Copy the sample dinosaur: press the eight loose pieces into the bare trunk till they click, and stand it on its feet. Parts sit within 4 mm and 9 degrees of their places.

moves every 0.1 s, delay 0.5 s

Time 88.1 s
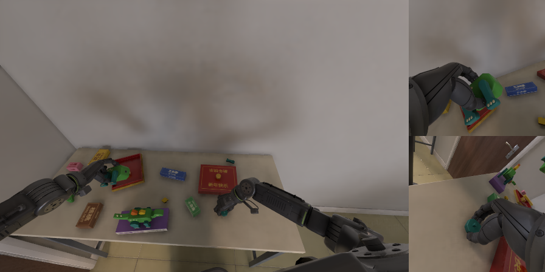C544 R524684314500600500402500479026t513518604i520558606m506557605r491535547l482535543e594613273 L415627329536588530509529405043t513487605i519431606m505431606r493474566l484472565e375575227

Rt500494500i500508500m500506500r500500501l500500501
Rt500492500i500511500m500508500l500499503
Rt501492499i500510499r500500504
Ri499507499r500499504l501499504
Rt501500500i500502499l501499503
R500496499t500503500i500498500l501499503
R500491499i500496500m500501500r500500502
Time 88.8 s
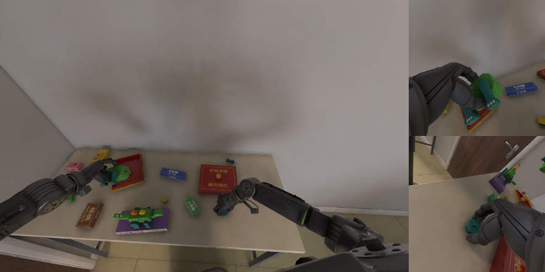C544 R524684314500600500402500479032t512516605i520560606m505560605r491535547l482535543e594613273 L415627329536588530509529405043t513487605i519431606m505431606r493474566l484472565e375575227

R500483499i500497501
R500474501500501500500r500500502l500500501
R499465508500507501500r500500502
R497458517499513503500
R496452529498523505500
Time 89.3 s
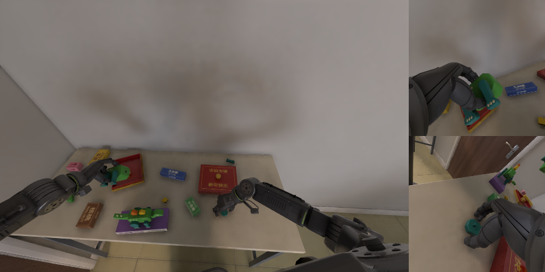C544 R524684314500600500402500479047t513509604i520571605m505567605r492534552l482533548e594613273 L415627329536588530509529405043t513487605i519431606m505431606r493474566l484472565e375575227

R495448540497532507500
R498446547497540510500e505496500
R502445551496544513500
R510446551495546515500
R517446550494547517500
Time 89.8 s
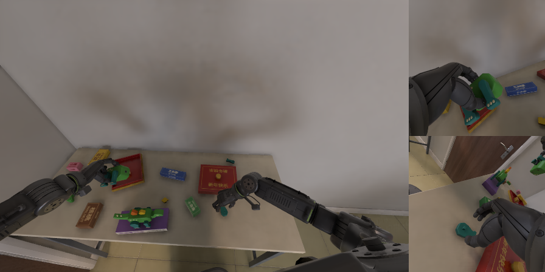C544 R523674316499600500401499484044t513511604i520568606m505568605r492533555l482533550e597610273 L415627329536588530509529405043t513487605i519431606m505431606r493474566l484472565e375575227

R525447546494546519500
R531448543494545520500
R534453537495542520500
R534459531496537518500
R529469522497528514500
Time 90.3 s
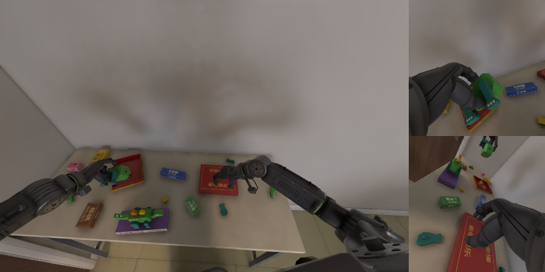C544 R522652334485599499407487536044t513511604i520568606m505568605r492534555l482533550e600608274 L415627329536588530509529405043t513487605i519431606m505431606r493474566l484472565e375575227

R522479514498520510500
R513488507499512506500
hold
hold
hold
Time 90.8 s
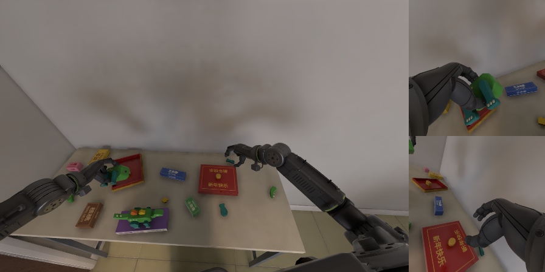C544 R531634350463593505445474579044t513511604i520568606m505568605r492534555l482533550e603607269 L415627329536588530509529405043t513487605i519431606m505431606r493474566l484472565e375575227

R501500499
hold
B500499497
B500497487
B500495472
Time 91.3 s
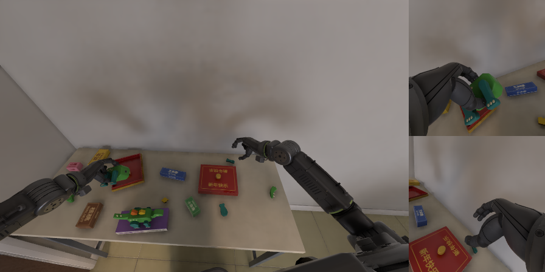C544 R537627356455588512468471590044t513511604i520568606m505568605r492534555l482533550e604607266 L415627329536588530509529405043t513487605i519431606m505431606r493474566l484472565e375575227

B499492457
B499490445
B499488435
B499486428
R501499499 B499485424
B499486424
